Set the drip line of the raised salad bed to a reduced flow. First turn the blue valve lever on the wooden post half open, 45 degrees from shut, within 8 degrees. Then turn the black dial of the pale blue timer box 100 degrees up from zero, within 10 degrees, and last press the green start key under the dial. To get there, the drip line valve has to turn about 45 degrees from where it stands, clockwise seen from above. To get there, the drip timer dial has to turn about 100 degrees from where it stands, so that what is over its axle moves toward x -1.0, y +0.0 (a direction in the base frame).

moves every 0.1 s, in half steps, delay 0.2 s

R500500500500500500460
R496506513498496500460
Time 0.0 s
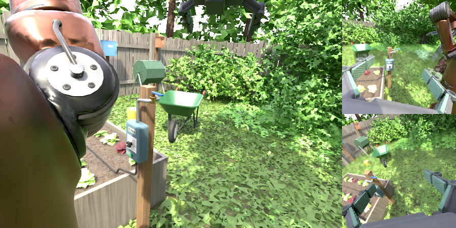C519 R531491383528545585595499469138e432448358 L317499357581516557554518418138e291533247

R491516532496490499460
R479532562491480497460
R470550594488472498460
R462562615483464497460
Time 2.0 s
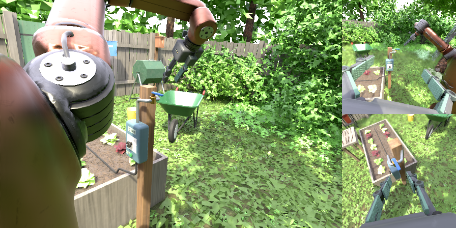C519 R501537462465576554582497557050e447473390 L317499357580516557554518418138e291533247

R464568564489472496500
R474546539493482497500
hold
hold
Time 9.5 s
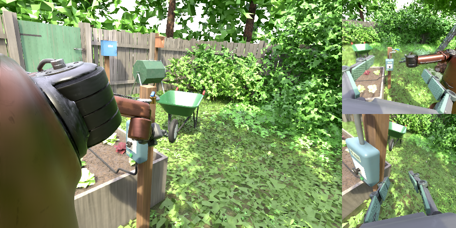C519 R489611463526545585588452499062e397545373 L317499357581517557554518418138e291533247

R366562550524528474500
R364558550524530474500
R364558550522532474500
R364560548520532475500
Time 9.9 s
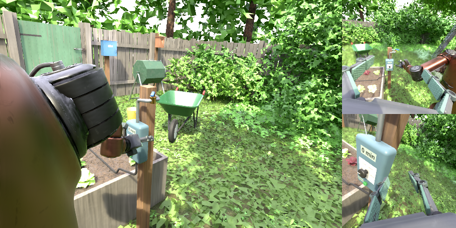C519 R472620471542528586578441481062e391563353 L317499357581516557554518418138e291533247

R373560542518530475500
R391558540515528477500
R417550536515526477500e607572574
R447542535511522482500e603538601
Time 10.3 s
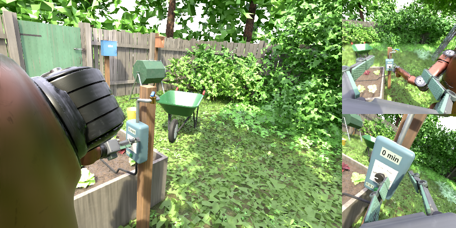C519 R453628479560513579565434462062e402586346 L317499357581517557554518418138e291533247

R474536530510518484500e596516606
R495528519504512489500e570500584
R504516510
R505508503499502496500
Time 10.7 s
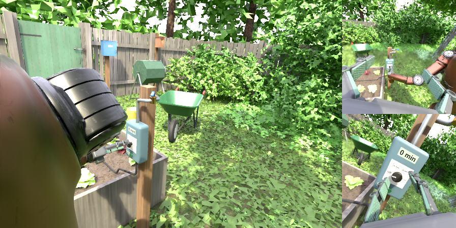C519 R444634485569502572553432450062e417591362 L317499357580516557554518418138e291533247

hold
hold
hold
R512500512500500500490
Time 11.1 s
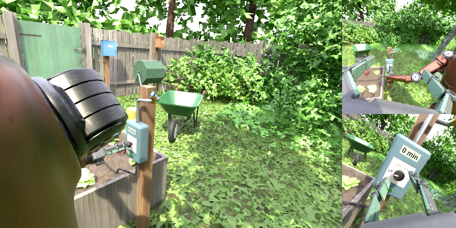C519 R444636485571500571551430449062e419590365 L317499357581516557554518418138e291533247

R522500523
R529500528
R526502526
R519500517
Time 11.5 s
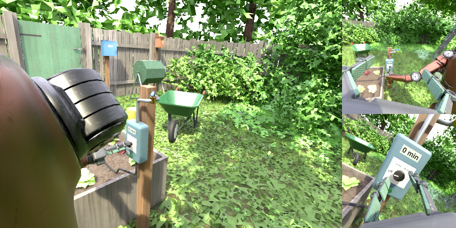C519 R446636487571500570551430449055e422589368 L317499357581516557554518418138e291533247

hold
hold
R500500502500500500460
R500500500500500500460
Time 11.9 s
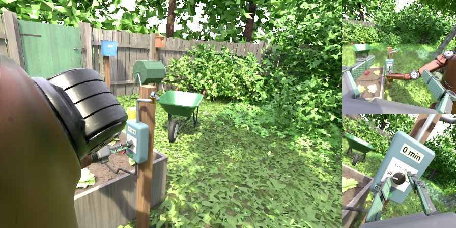C519 R449636490571500570551430449052e424589371 L317499357581516557554518418138e291533247

R500500500500500500460
R500500500500500500460
R500500500500500500460
hold
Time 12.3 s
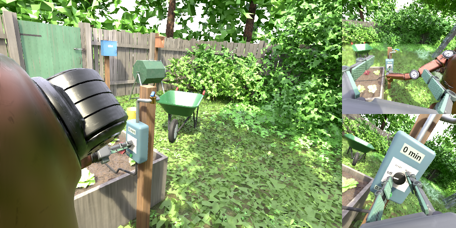C519 R449636490571500570550430449037e424589371 L317499357581516557554518418138e291533247

R500502500503500504500
R500502500515500516500
R500502500531500531500
R500502500555500556500
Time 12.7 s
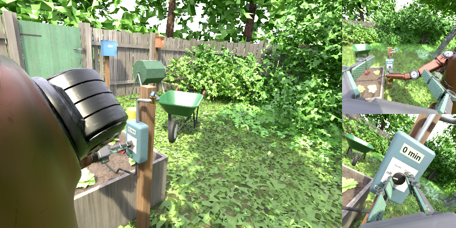C519 R449636490571500570551431449037e424589371 L317499357581516557554518418138e291533247

R500502500577498575500
R500502500591498589500
R500502500600500595500
R500500500603500599500
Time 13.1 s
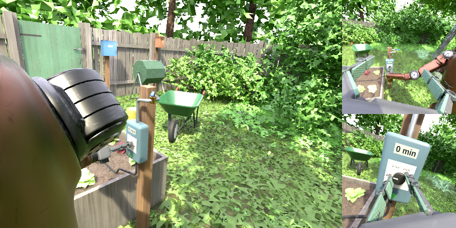C519 R449636490571500570565463434037e425590370 L317499357581516557554518418138e291533247

R500500500603500599500
R500500500601500597500
R500500500594500592500
R500500500579498577500
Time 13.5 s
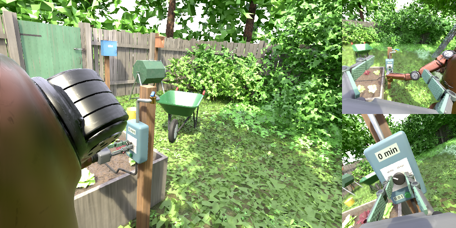C519 R449636490571500570566534433037e427592370 L317499357581516557554518418138e291533247

R500500500560498557500
R500502500536500537500
R500502500519500519500
hold
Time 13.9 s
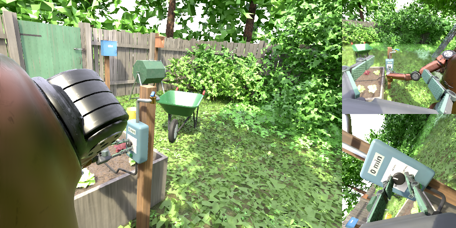C519 R449636490571500570543579456037e428593369 L317499357581516557554518418138e291533247

hold
hold
hold
R500500500
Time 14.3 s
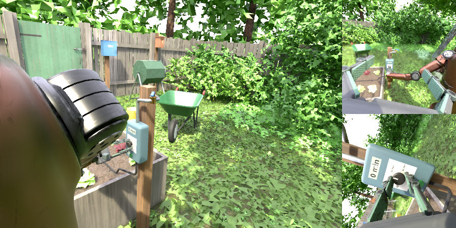C519 R449636490571500570539584461037e428593369 L317499357581516557554518418138e291533247

hold
hold
hold
R500500500500500500500
hold
hold
hold
R500500500500500500515
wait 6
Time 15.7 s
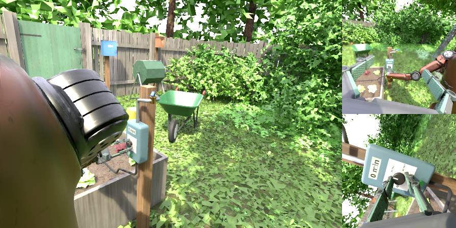C519 R449636490571500570539584461037e428593369 L317499357581516557554518418138e291533247

hold
hold
R491500491496500503500
R478506479489500510460
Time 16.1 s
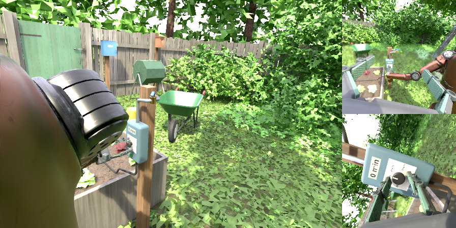C519 R449636490571500570539584461052e428593369 L317499357581516557554518418138e291533247

R464526463481500519460
R454552453474500526460
R464580463467500534460
R488606486463500536460
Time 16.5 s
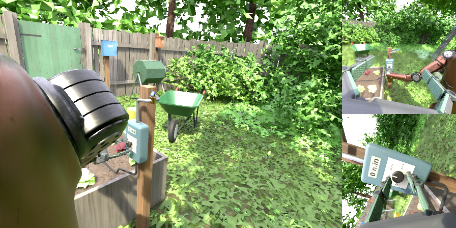C519 R446638487571507570534583457043e423595362 L317499357581516557554518418138e291533247

R514594514465500536500
R531570531470498531500
R534540537479498524500
R532518533
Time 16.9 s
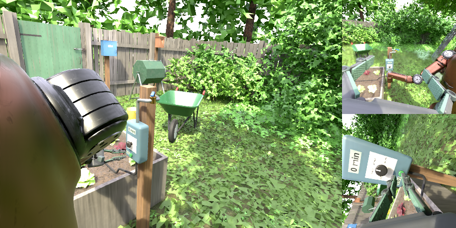C519 R443650484568529567522579443012e421595361 L317499357581516557554518418138e291533247

R529508528
R522504521
R517500516
hold
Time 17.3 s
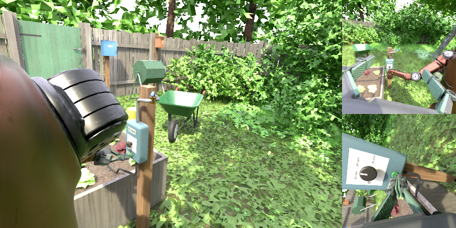C519 R448655489564542564515576436000e423592366 L317499357581516557554518418138e291533247

hold
hold
R502498502
R488498490
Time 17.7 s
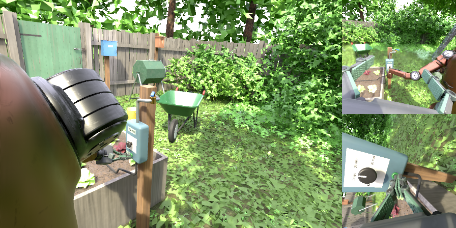C519 R450655491564542564514576436000e425592368 L317499357581516557554518418138e291533247

R471494472500500500540
R445482446500500500540
R423470425500500500540
R411460413500500500540
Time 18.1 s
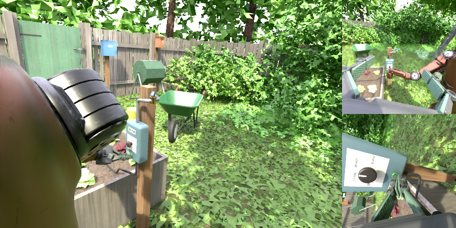C519 R448655489564542564514576436000e422593364 L317499357581516557554518418138e291533247

R411454413500500500540
R428460426500500500540
R447470444500502498540
R470482466500502498540
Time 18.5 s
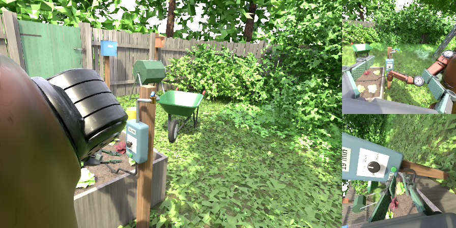C519 R435650477563543564514576436031e410593349 L317499357581516557554518418138e291533247

R485492484500502498540
R495496495500502500537
hold
hold
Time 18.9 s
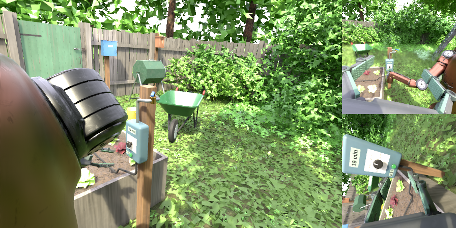C519 R430647471564542564514575436062e408593345 L317499357581516557554518418138e291533247

hold
hold
hold
hold
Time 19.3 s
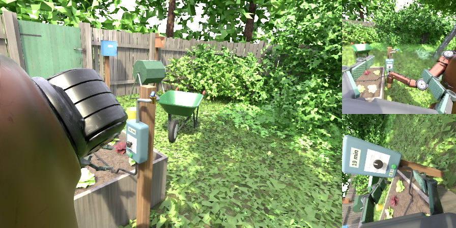C519 R430647471564543564514575436090e408592346 L317499357581516557554518418138e291533247

hold
hold
hold
hold
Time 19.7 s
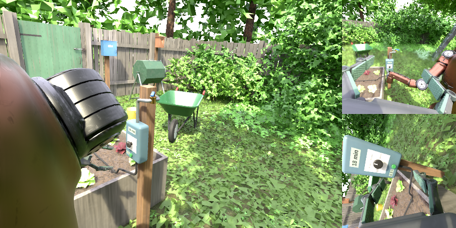C519 R430647471564543564514575436090e408592346 L317499357581516557554518418138e291533247

hold
hold
hold
hold
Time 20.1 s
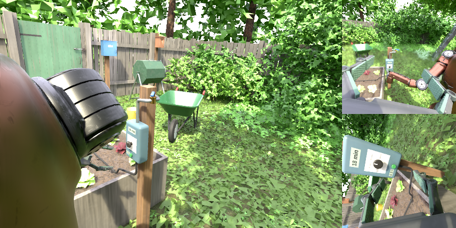C519 R430647471564543564514575436090e408592346 L317499357581516557554518418138e291533247

hold
hold
hold
hold
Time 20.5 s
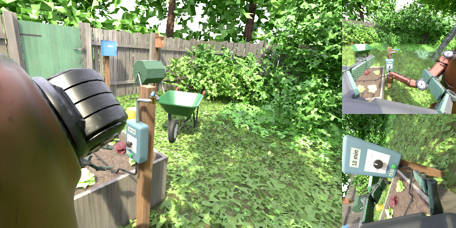C519 R430647471564543564514575436090e408592346 L317499357581516557554518418138e291533247

done
